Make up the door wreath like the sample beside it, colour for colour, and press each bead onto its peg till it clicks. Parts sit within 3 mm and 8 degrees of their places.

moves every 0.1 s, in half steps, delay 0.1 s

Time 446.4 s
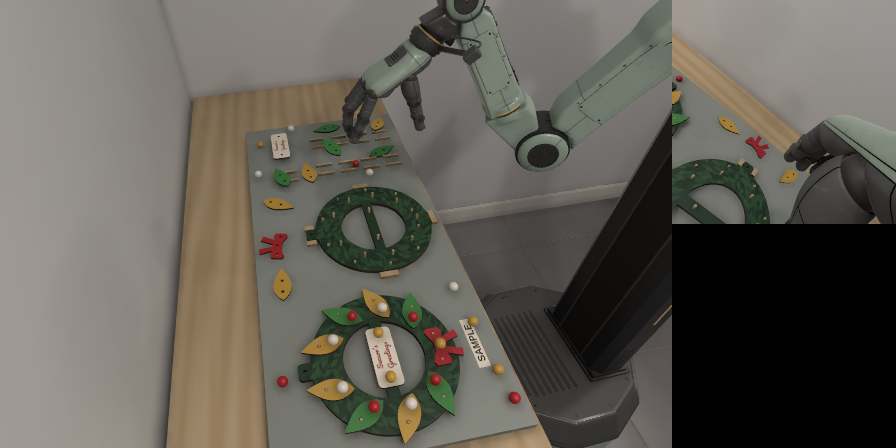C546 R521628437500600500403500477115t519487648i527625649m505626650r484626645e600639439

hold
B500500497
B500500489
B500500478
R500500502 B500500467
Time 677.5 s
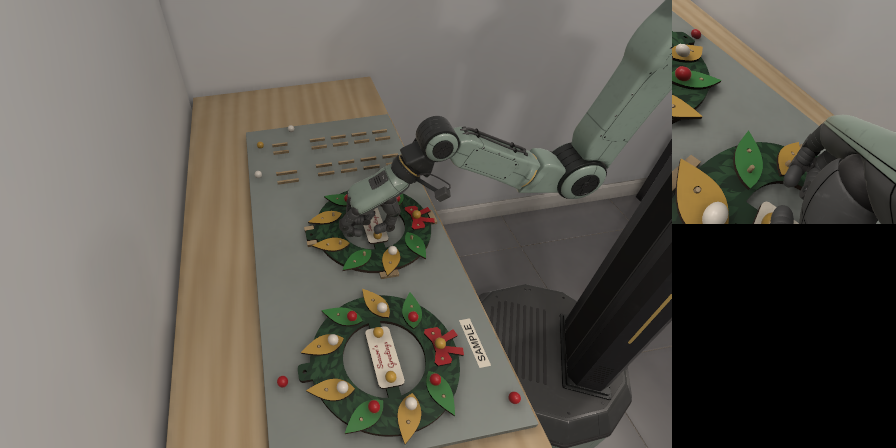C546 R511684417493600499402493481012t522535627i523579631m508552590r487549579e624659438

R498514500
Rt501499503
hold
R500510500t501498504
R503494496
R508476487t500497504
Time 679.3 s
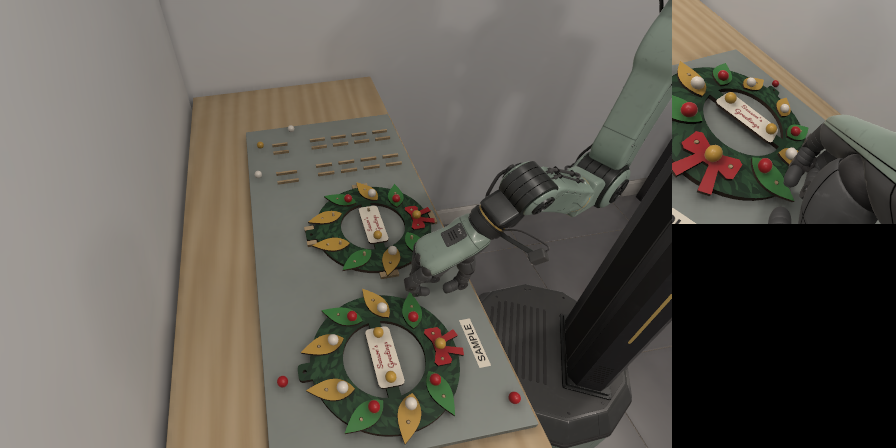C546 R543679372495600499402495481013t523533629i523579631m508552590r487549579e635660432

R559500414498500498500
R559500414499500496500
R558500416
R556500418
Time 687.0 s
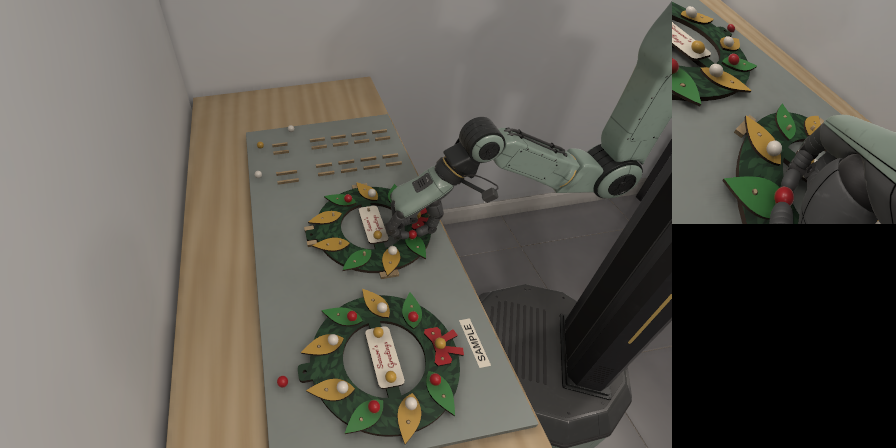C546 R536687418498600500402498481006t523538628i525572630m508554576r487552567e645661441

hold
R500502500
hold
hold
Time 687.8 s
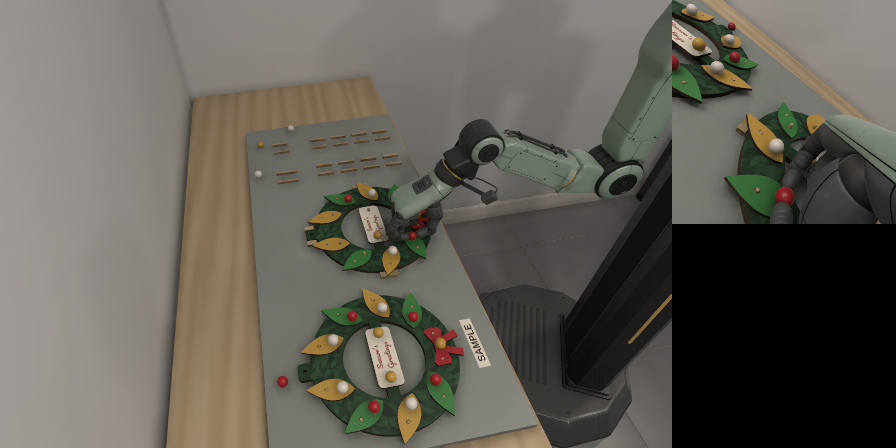C546 R536688418498600500402498481007t523537629i524572630m508554576r487552567e645661441

Rt500499500i500501500
Rt500499500i500501500
Rt501496501i500503500
Rt501496500i500504500
Rt500498500i499504500m500499504r500499504
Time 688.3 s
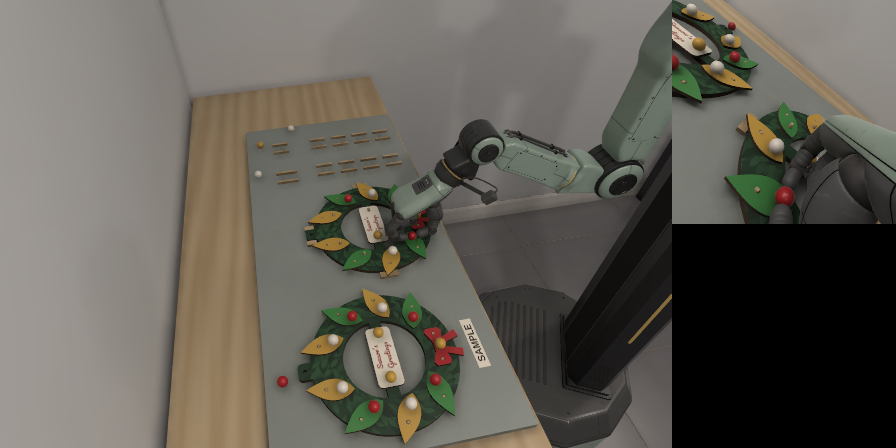C546 R536688418498600500402498481009t523536629i524574630m508554576r487552567e645661441

Rm500499506r500498506
R500498500t499501500m500500507r500497507
R500488500m500500507r500499506
R500478500m500499506r500499506
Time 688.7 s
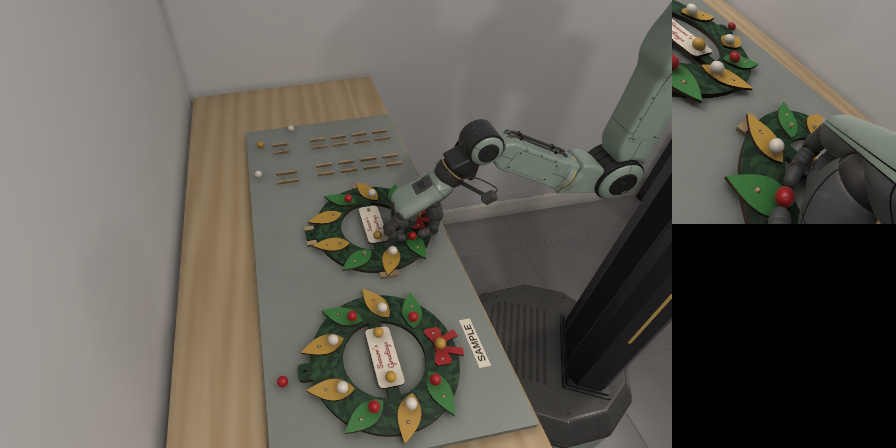C546 R536688418498600500402498481013t523533629i523578630m508553580r487550572e645661441

R496474499500500502500m500499505
R488478496499500504500
R479486494499500506500m500500502r500500501
R473496493499500506500
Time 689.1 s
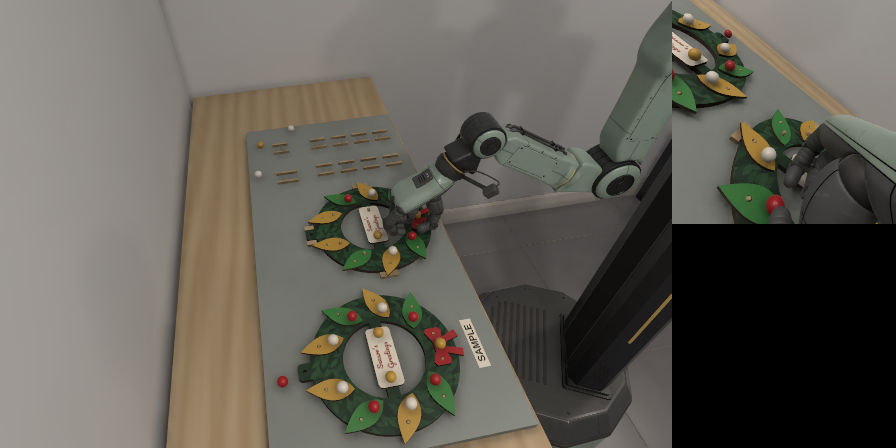C546 R535683417497600499402497481013t522534629i523578630m508552588r487548579e643661440

R481504495
R492508499500500502500
R498510500
R502510500
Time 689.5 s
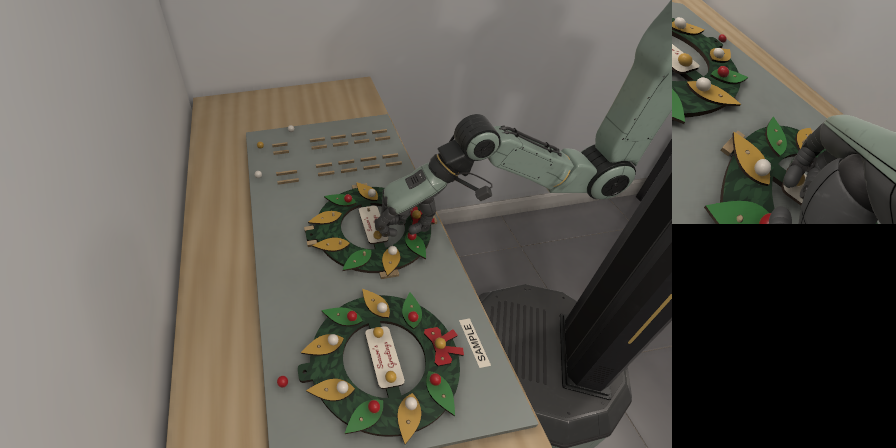C546 R530683416494600499402494481013t522534629i523578630m508552589r487548579e641661440

R502514500
R500516500
hold
R498514500t500499502
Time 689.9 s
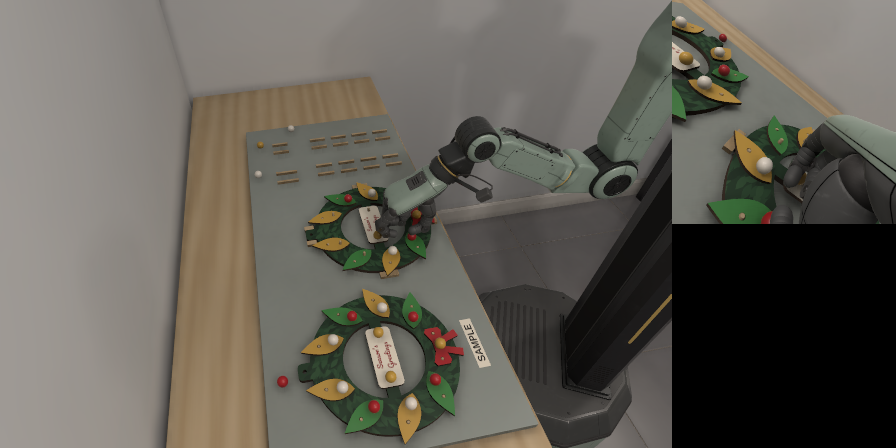C546 R531684416493600499402493481011t522535627i523578630m508552589r487548579e642661440

R498514500t500498503
hold
R498510500
R498490500t500498504
R500472500
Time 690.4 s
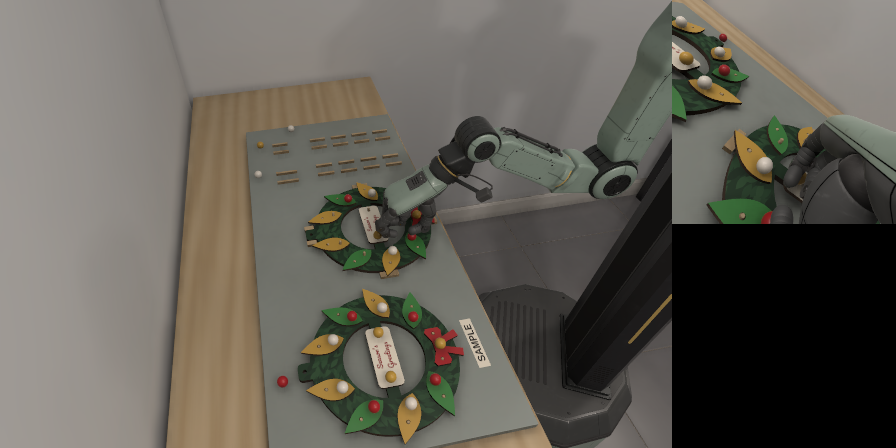C546 R530684416493600499402493481011t522535627i523578630m508552589r487548579e641661440

R500474500t500499501
R500488500t500501498
hold
hold
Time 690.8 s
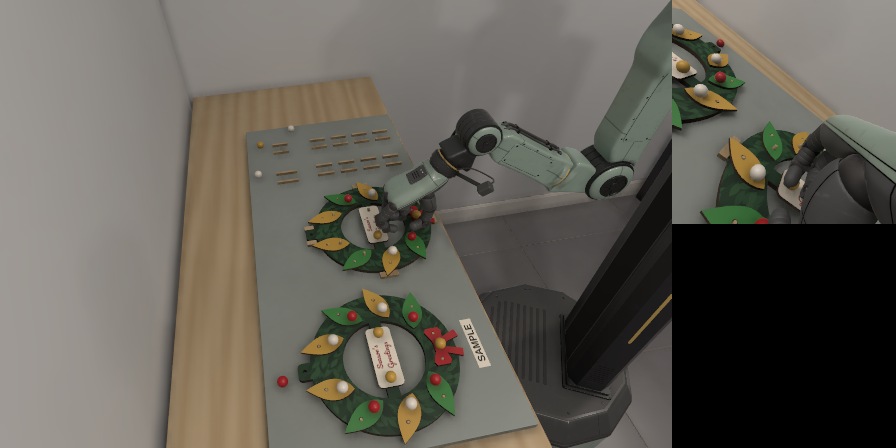C546 R530680416493600499402493481013t522533630i523578630m508552589r487548579e640661440

R500500500 B501500500
B508500500
B522500500
B535500500
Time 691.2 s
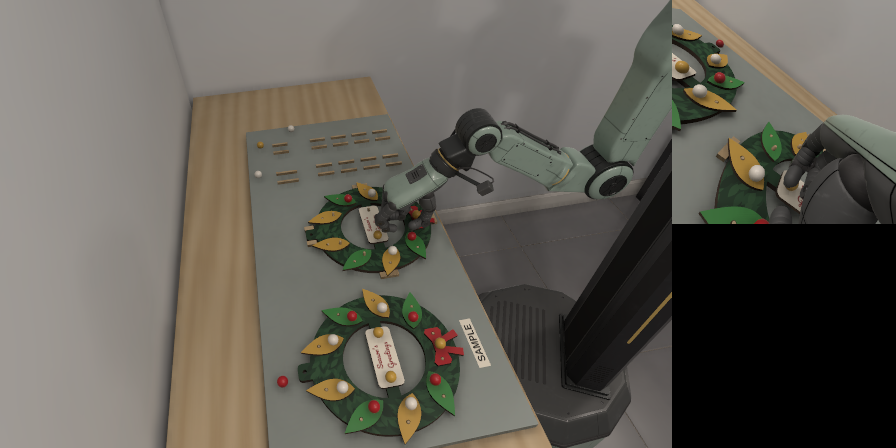C546 R530680416493600499402493481012t522534629i523578630m508552589r487548579e639661440

B543500500
B543500500
B536500500
B524500500
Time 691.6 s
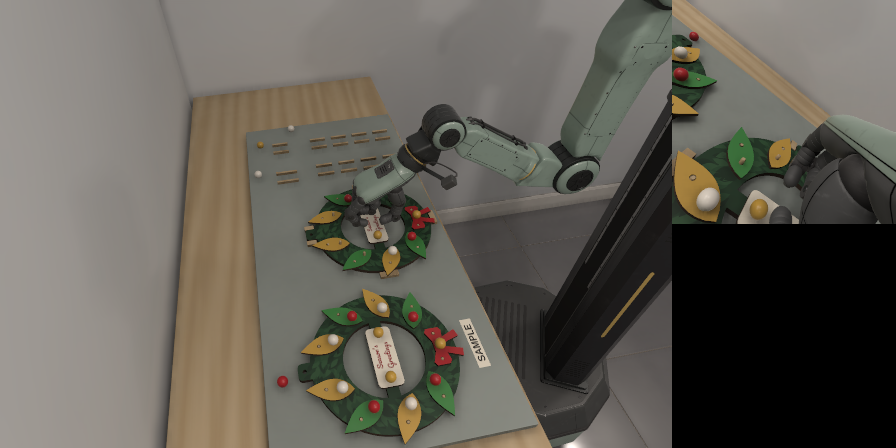C546 R512680422494600499402493481012t522534629i523578630m508552589r487548579e622661445

hold
hold
R502496500i500501500 B500500500
R486494514500504500500t500499500
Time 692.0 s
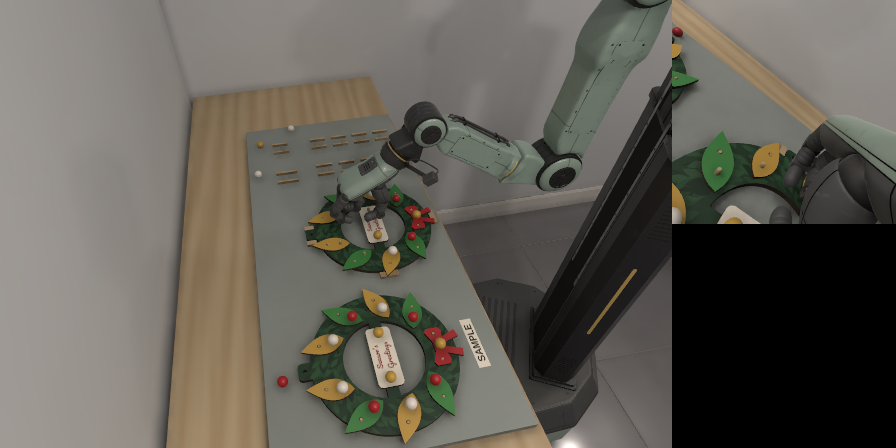C546 R507680424494600499402493481012t522534629i523578630m508552589r487548579e616661447

R465496531500508498500
R449498548500512498500
R440496557500516500500
R435496564500518500500
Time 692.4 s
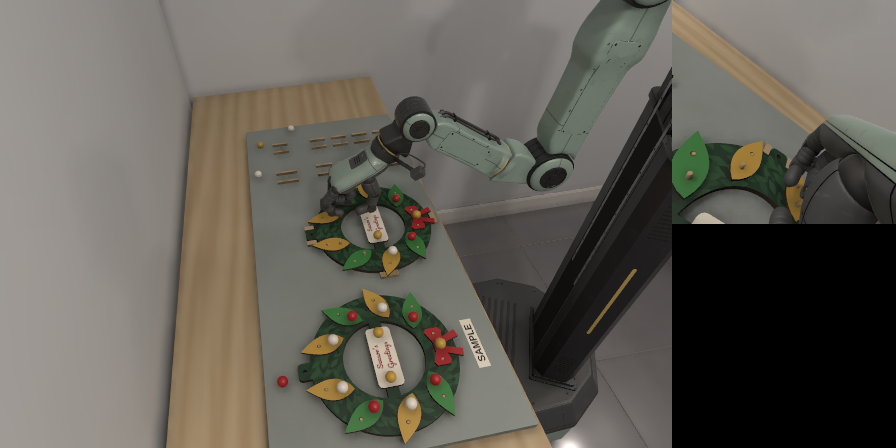C546 R500679430494600499401494487013t522533629i523579630m508552589r487548579e610660447

R430498569500518498500
R425500571502518498500
R426500569502518500500
R428500569502518500500
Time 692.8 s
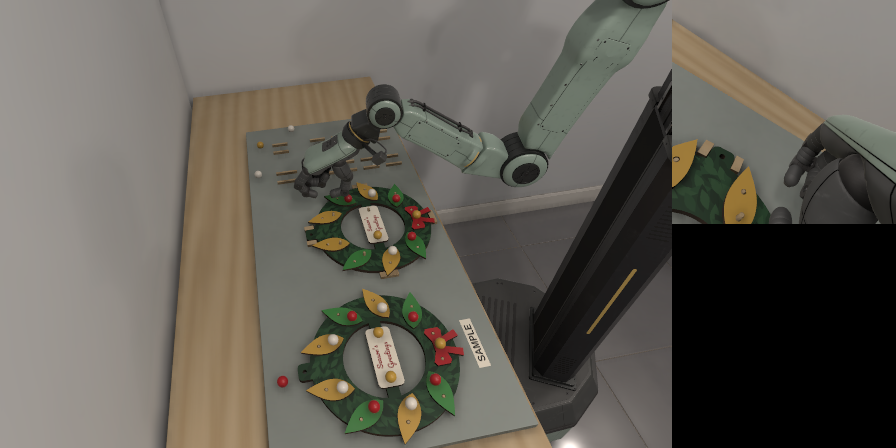C546 R486678443496600499400496498013t522533629i523579630m508552589r487548579e595658448

R428498569500520500500
R428498569500520500500
R428500569502518500500
R428500569502518500500
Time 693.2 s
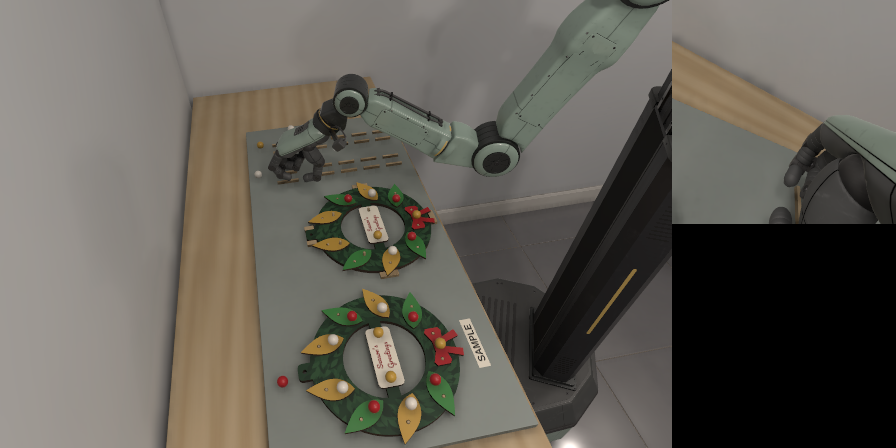C546 R468678460497600500401497514013t522533629i523579630m508552589r487548579e580652452

R428498565500518500500
R435498560502516500500
R445500550502514502500
R462510536502510502500
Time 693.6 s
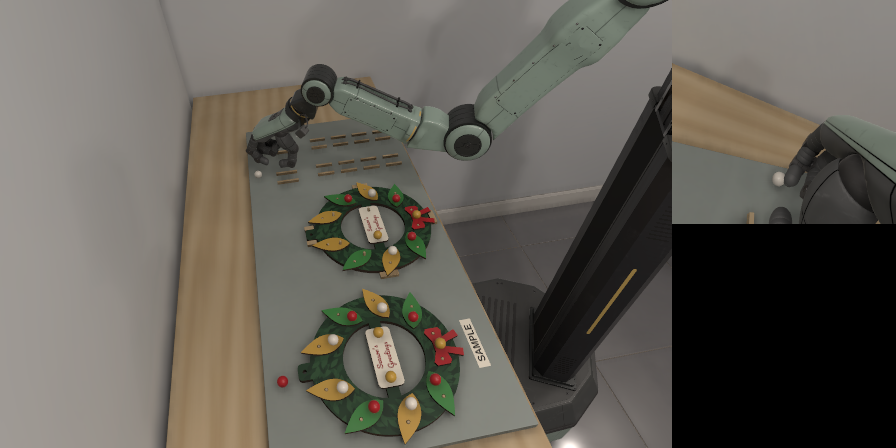C546 R453678475499600500404498527013t522533629i523579630m508552589r487548579e566644457

R476518524502508502500
R488514510
hold
R500500498500500500500
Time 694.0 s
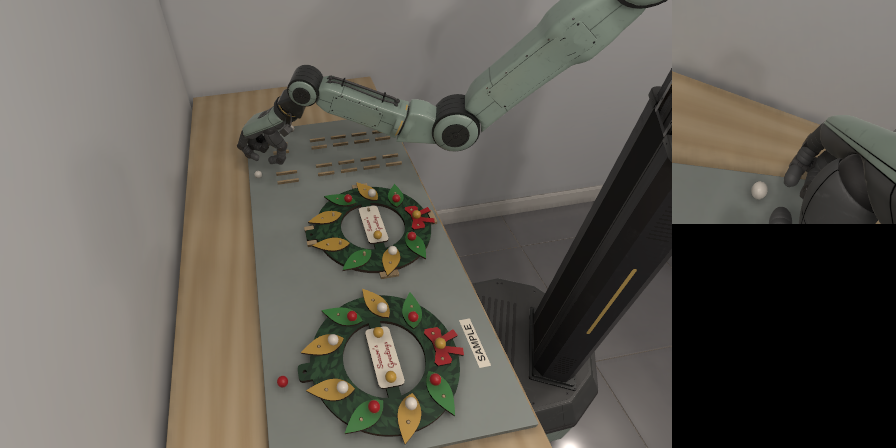C546 R447681481498600501406498533013t522533629i523579630m508552589r487548579e561641459

hold
hold
R485510493
R470522487
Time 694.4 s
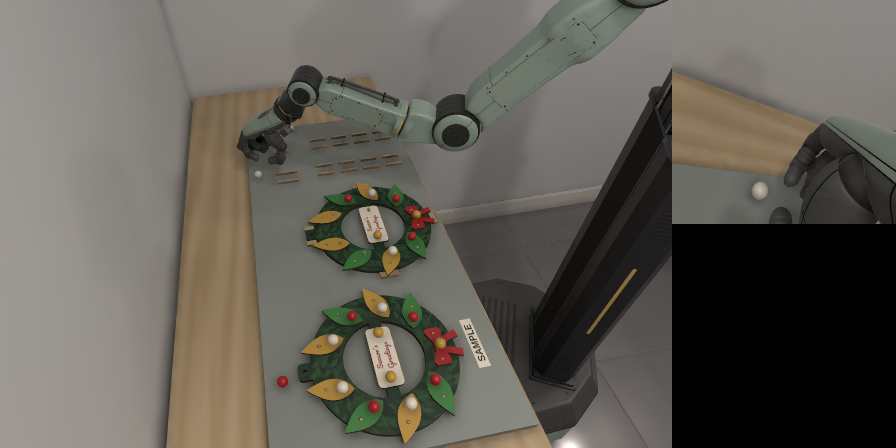C546 R447681481498600501406498533013t522533629i523579630m508552589r487548579e561641459

R473530489
R485532493
R494528497
R500524500
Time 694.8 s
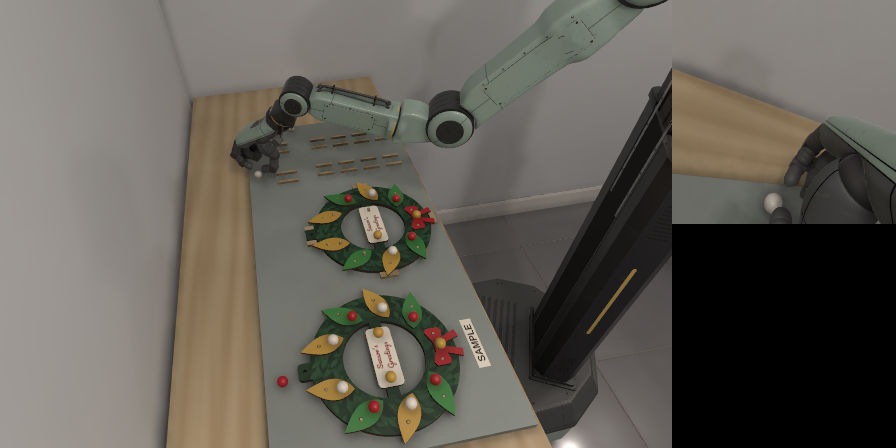C546 R441687479498600501406498533013t522533629i523579630m508552589r487548579e557638459

R500520500
R500518500
R500510500
R502506500
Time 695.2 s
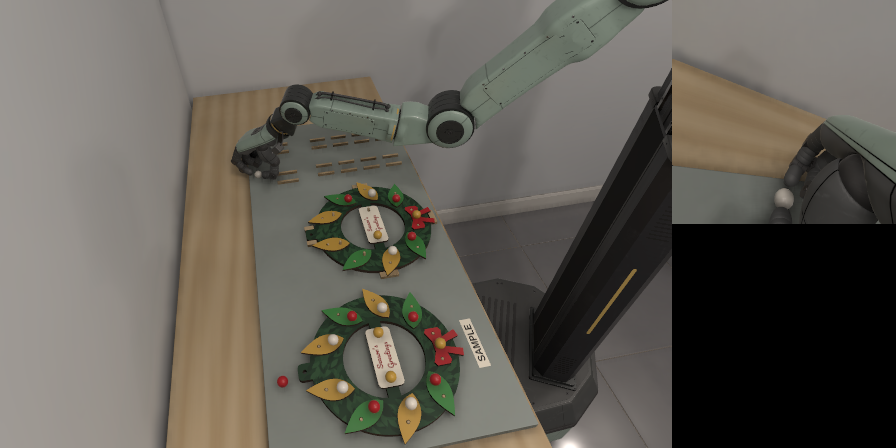C546 R441691479498600501406498533013t522533629i523579630m508552589r487548579e557638459

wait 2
Rt500503500i500497500
Rt500505500i500496500
Ri500496500
Ri500496500
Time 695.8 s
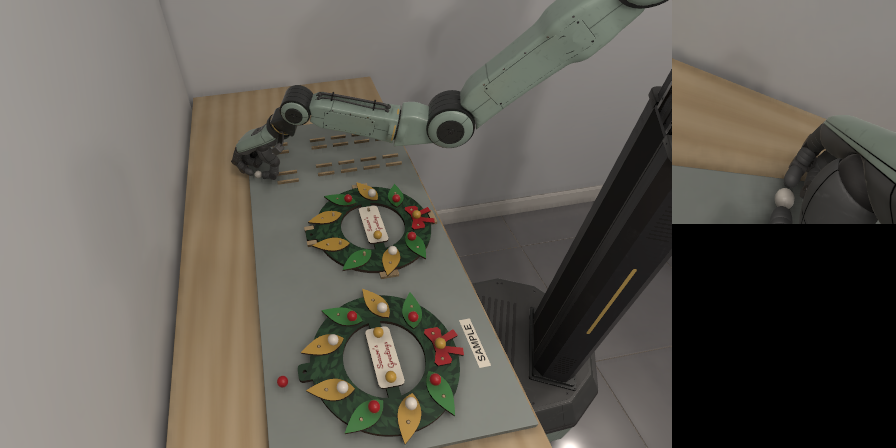C546 R441692479498600501406498533011t522535628i523577630m508552589r487548579e557638459

Ri500496500
Rt500502500i500496500
Rt500502500i500496500
Rt500499500i500499500
Rt501502499i501498499m500500497r500501497
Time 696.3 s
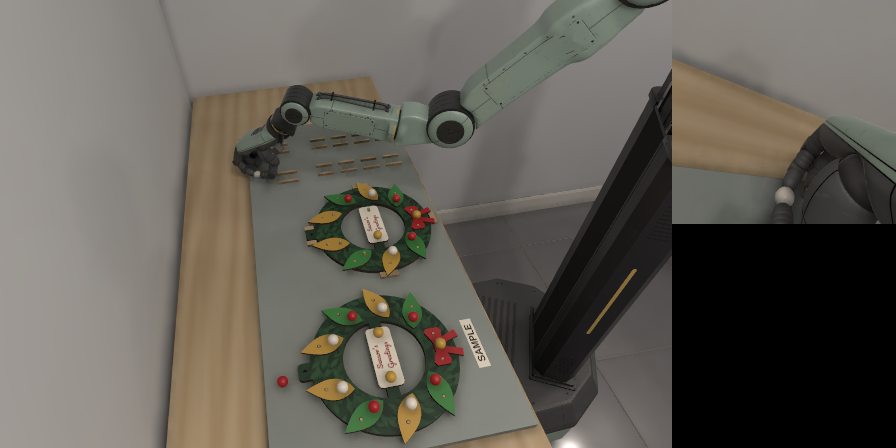C546 R441692479498600501406497533006t522538629i524573630m508552589r487548579e557638459

Rt501503498i501497498m500500496r500500496
Rt501504499i501496499m500500496
Rm500500496r500500497
Rm500500496r500500497
Rt500504499m500500496r500500497
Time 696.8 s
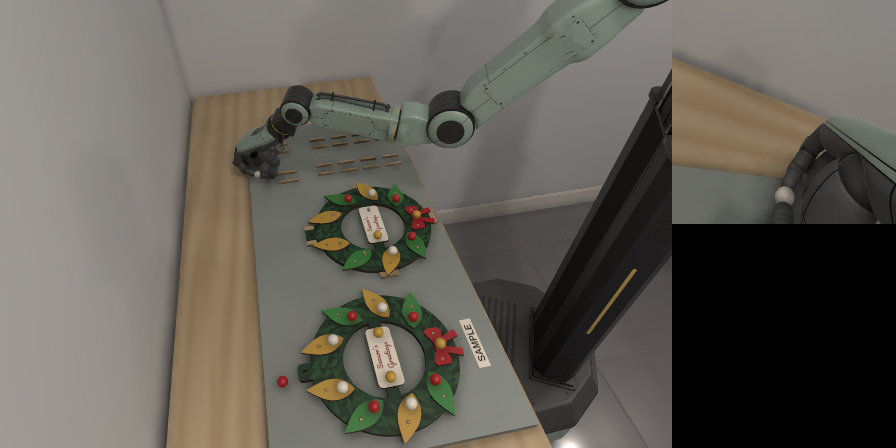C546 R441692479498600501406498533005t522538628i525572630m508553584r487549574e557638459

Ri500496499m500500496r500501497
R502500498m500500496r500501497
R502492498
R502476498m500501497r500501497
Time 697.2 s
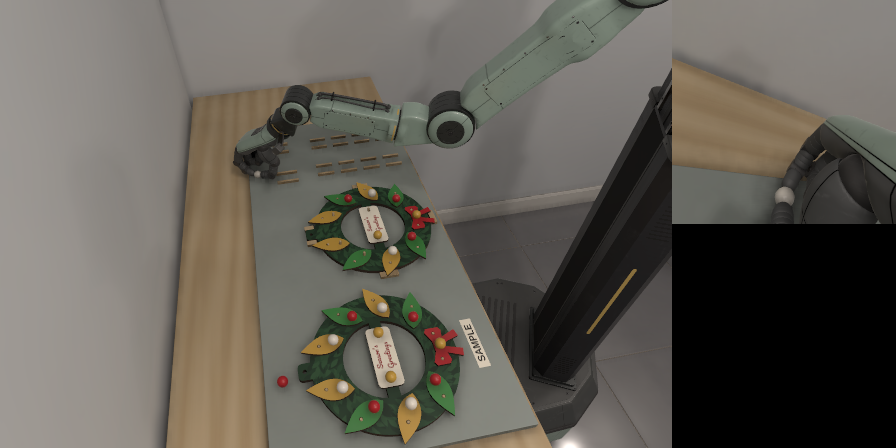C546 R441692479498600501406498533005t522538628i524572630m508553579r487549571e557638459

R505458497
R519450485
R540450466r500501499
R561464451
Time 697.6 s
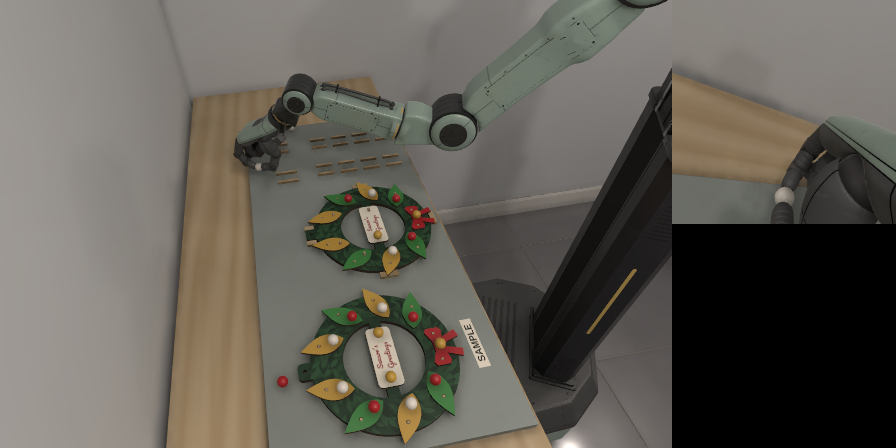C546 R444682476498600501406497533005t522538628i524572630m508554576r487551568e559639458

R573482439
R580496434
R582500433
R582502435
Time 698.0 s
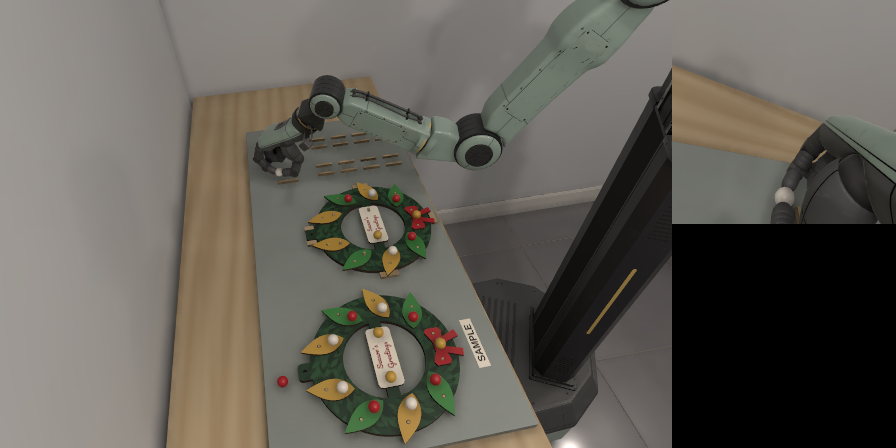C546 R461679463497600501406497533005t522538628i524572630m508554576r487551568e572648452

R580502434
R580502432
R580502432
R575506437
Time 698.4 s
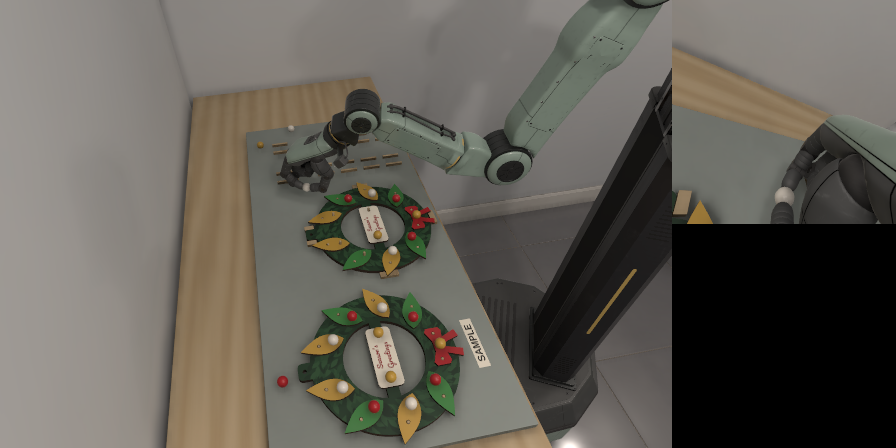C546 R478679448497600501406497533005t522538628i524572630m508554576r487551568e587655447

R566514446
R549524461
R528534478
R512530490
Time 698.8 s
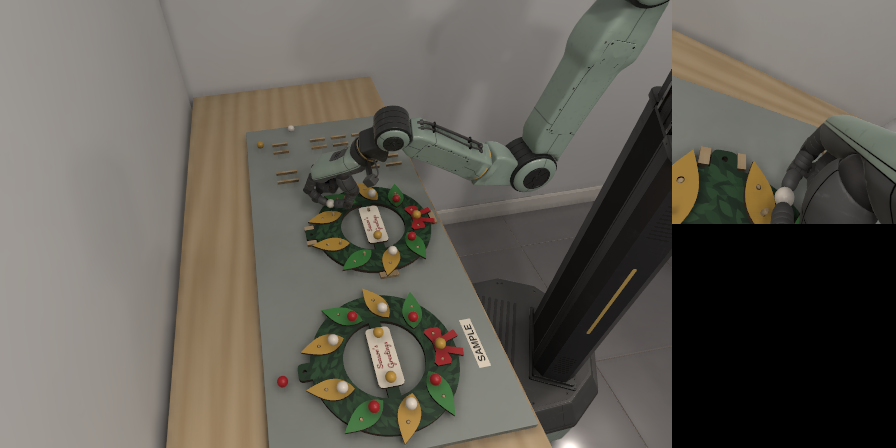C546 R491682438497600501406497533005t522538628i524572630m508554576r487551568e600659445

R503514494
R500504498
hold
hold
hold
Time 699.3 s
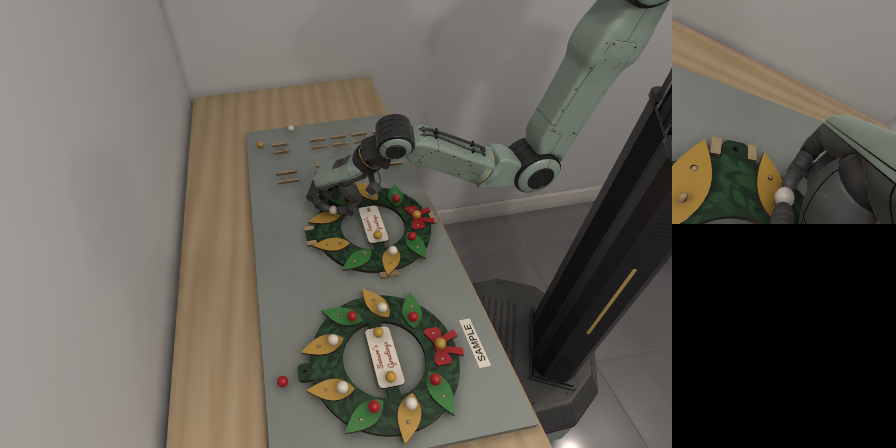C546 R492685437498600501406498533005t522538628i524572630m508554576r487551568e602659445

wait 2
R500502500
R500504500
R500506500
R500506500
R500508500
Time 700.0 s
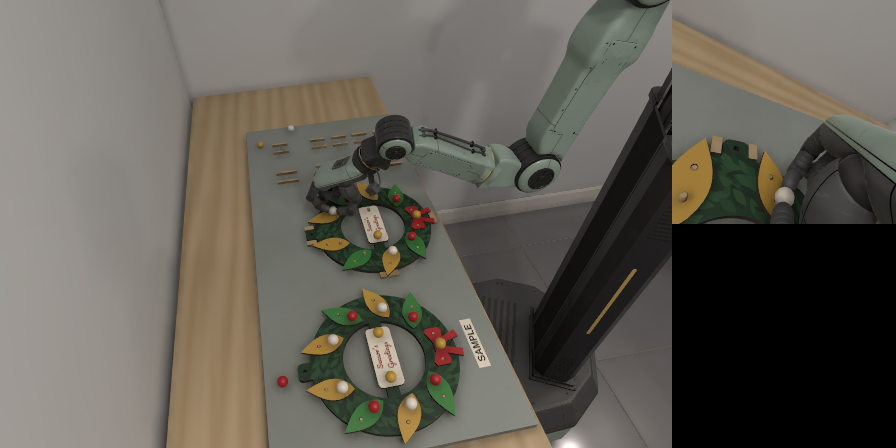C546 R492686437498600501406498533005t522538628i524572630m508554576r487551568e603659445

R500508500
hold
R500502500
hold
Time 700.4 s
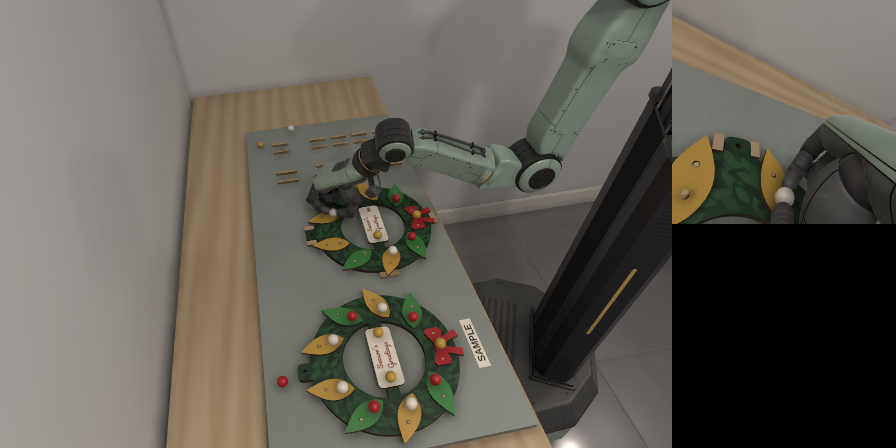C546 R492688437498600501406498533005t522538628i524572630m508554576r487551568e603659445

hold
Rt501503499
Rt500501500i500499500
Rt500499500i500501500
hold
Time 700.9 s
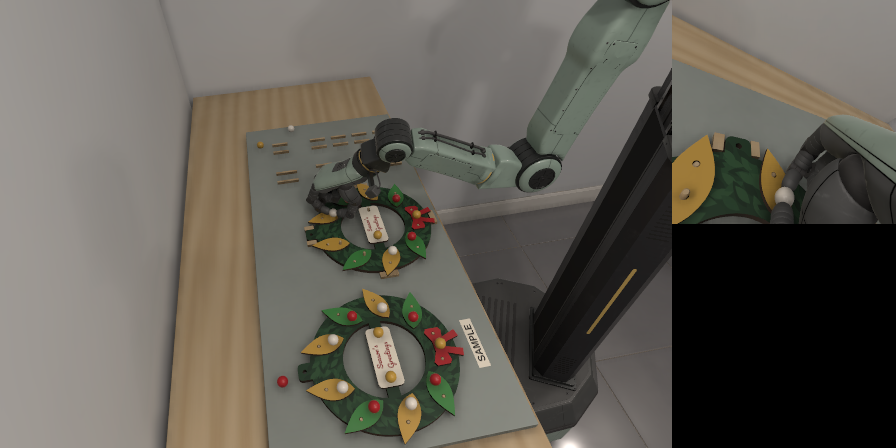C546 R492688437498600501406498533006t522538628i524572630m508554576r487551568e603659445

Rt500499500i500501500
Rt500499500i500501500
Rt500496501i500503500
Rt500496500i499504500
Rt500498500i499504500m500499504r500499503
Rm500499508r500498507
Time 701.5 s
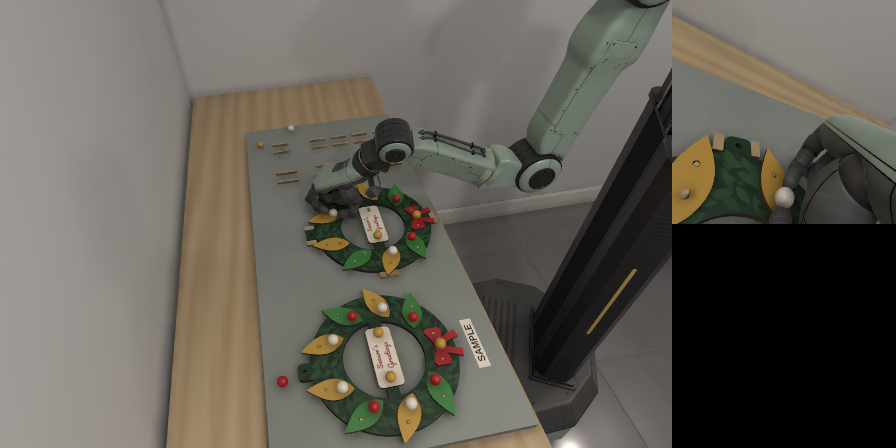C546 R492688437498600501406498533012t522533629i524576631m508554576r487551568e603659445

R500498500t500501500m500498509r500497508
R500488500m500500507r500499507
R500480500m500500505r500500505
R496476501500500502500r500500503
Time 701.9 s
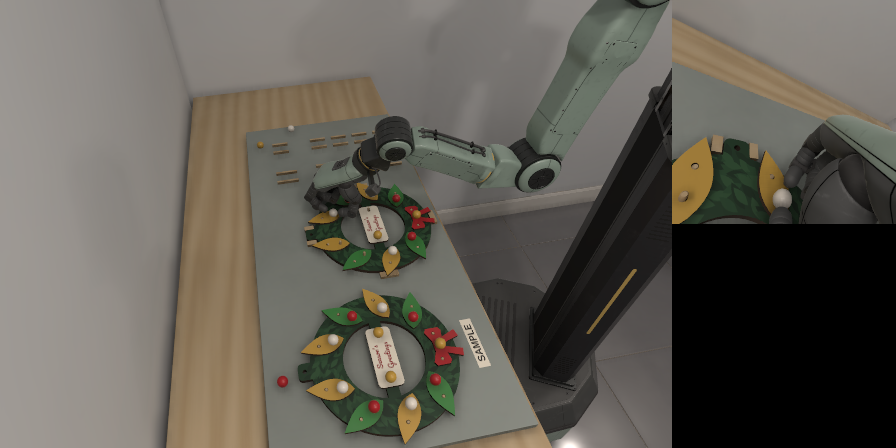C546 R492686437498600501406498533012t522534629i523578631m508552586r487549577e603659445

R489476504501500504500m500500502
R481486507503500507500r500500501
R476496508
R481504505501500504500
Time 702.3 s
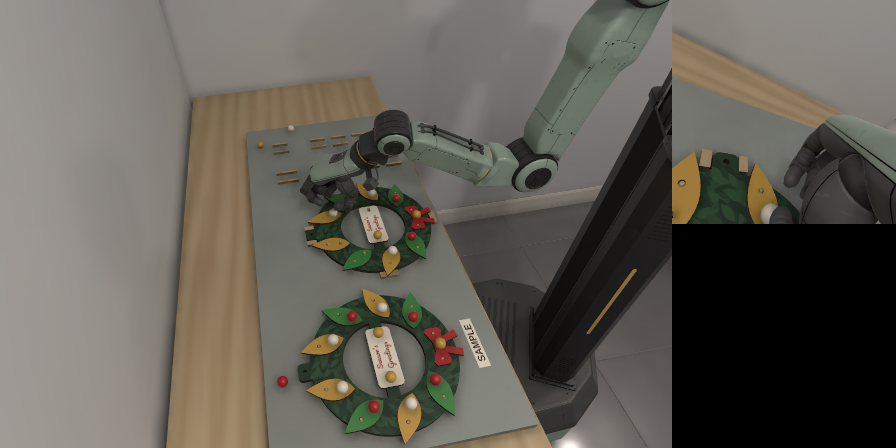C546 R489682438495600502406494533012t522534629i523578631m508552589r487549579e601659445

R491508503
R500510500
R500510500
R500514500
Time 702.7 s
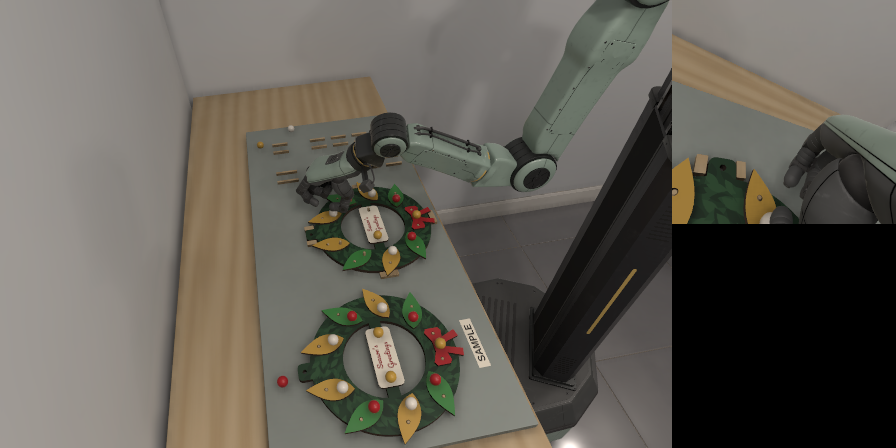C546 R487683439493600502406493533012t522534628i523578631m508552589r487549580e600659445

R500516500
hold
Rt501499503
Rt501498503
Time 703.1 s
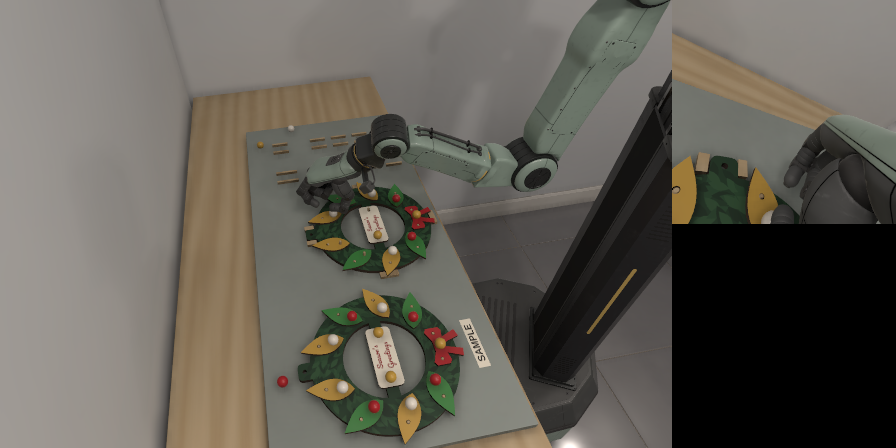C546 R487684439493600502406493533011t522535627i523578631m508552589r487549580e600659445

hold
R498510502t501497503i500501500
R495492507
R491474517500504500500t501497504
R475470540500514500500t500499501
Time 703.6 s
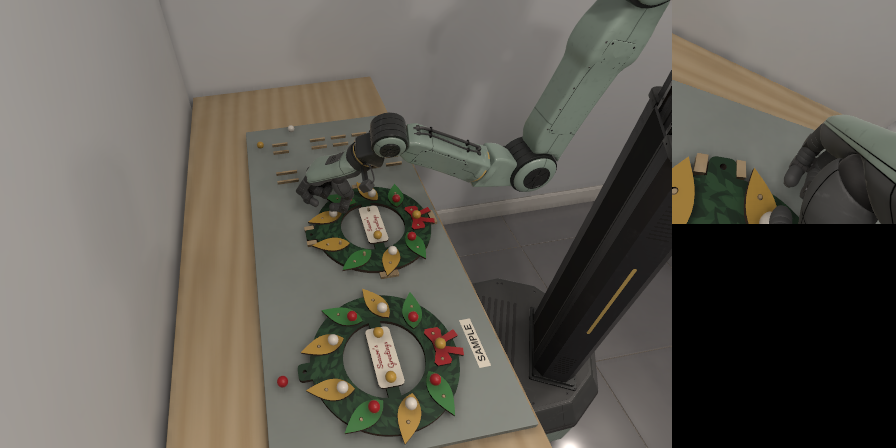C546 R487683439493600502406493533013t523533629i523579631m508552589r487549580e600659445

R461480566500522500500t500501499
R452490583500526498500
R446498590500528498500t499501499
R444500590500528500500
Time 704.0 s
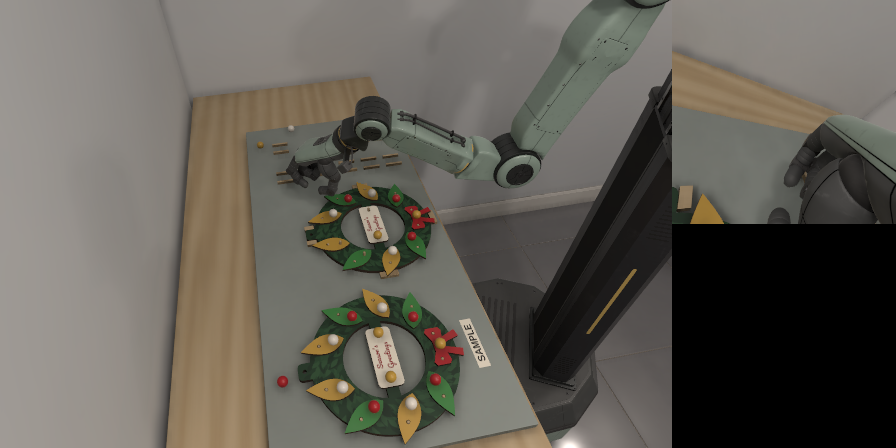C546 R479679452495600503412494546014t523533630i523579631m508552589r487549580e590656446

R446498590500528500500
R446498590500530500500
R446498592500530500500
R446498592500528500500
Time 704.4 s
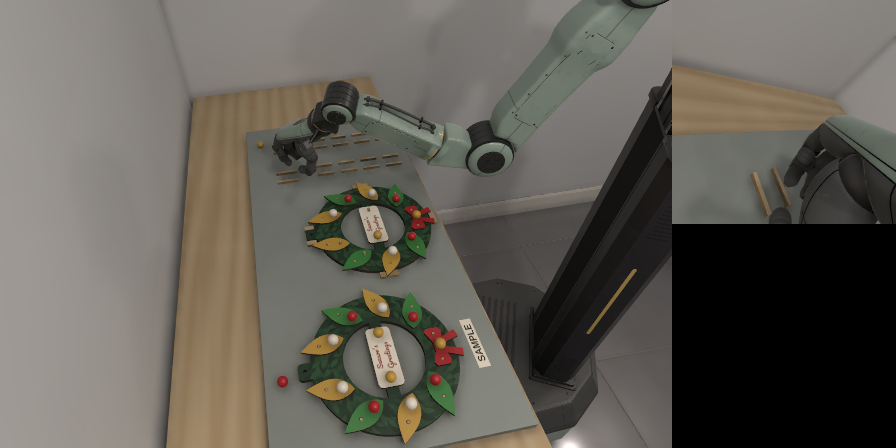C546 R468679470496600502422496562014t522533629i523579631m508552589r487549580e576650451

R446500590500528500500
R446500590500530500500
R447498588500528500500
R452498581500526500500
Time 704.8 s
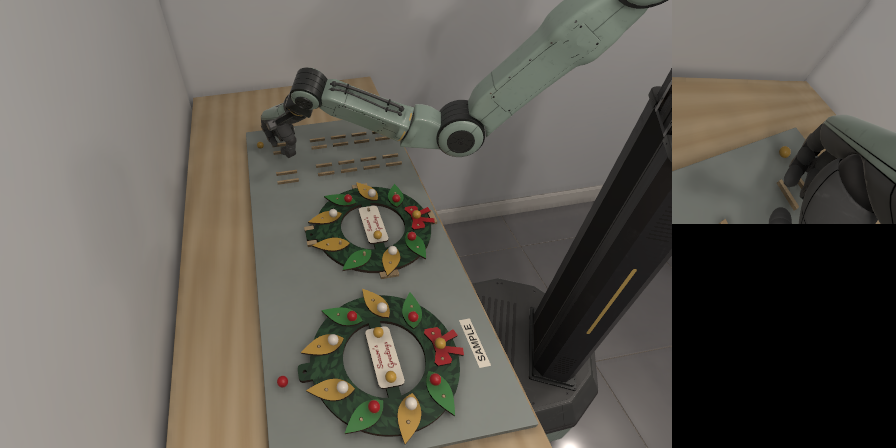C546 R456679490498600502438497578014t522533629i523579631m508552589r487549580e561641457

R458500570500522500500
R469508552502516500500
R480516533502510502500
R490514513
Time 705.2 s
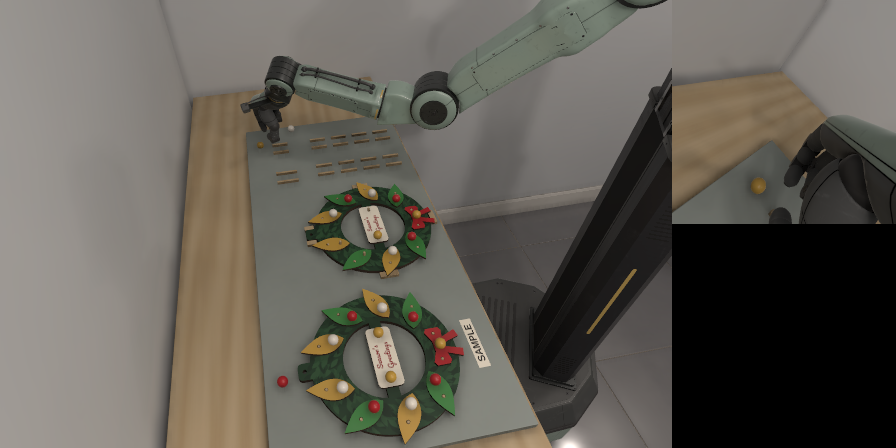C546 R446680509500600501454499589014t522533629i523579631m508552589r487549580e548628464

hold
hold
hold
hold
